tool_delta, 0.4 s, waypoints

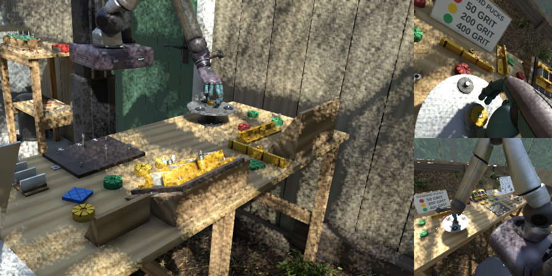R 50 407 1489, 0 100 0, 56 0 -83, 50, tips 15 14 125, 23 79 126, 7 79 125, -10 41 66, -21 39 60. Base. Camera 501, 2 36 93, 100 -7 0

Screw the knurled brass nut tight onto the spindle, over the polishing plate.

R502498501500500405487t500502500i500490500m500491500r500500499l501500499 B500499499
